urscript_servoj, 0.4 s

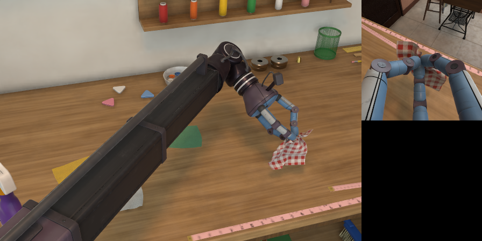R joints 0 233 232 -60 -104 -142, 896 -204 941, -24 -84 -48, -77 46 -44, 0, tips 0 -10 143, 8 1 145, -6 -2 144. Torso joints 579. Camera 84 -362 1580, 69 39 -60, 49 -87 0
servoj([-0.0045, 0.233, 0.232, -1.0527, -1.8123, -2.4792])
rq_move(254)
set_thumb([0.000, -0.010, 0.143])
set_index([0.008, 0.001, 0.145])
set_middle([-0.006, -0.002, 0.144])
set_torso([0.579])

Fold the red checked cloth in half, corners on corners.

servoj([-0.0262, 0.237, 0.235, -1.2400, -1.8532, -2.5182])
rq_move(198)
set_thumb([0.000, 0.011, 0.128])
set_index([-0.027, -0.015, 0.113])
set_middle([0.027, -0.016, 0.113])
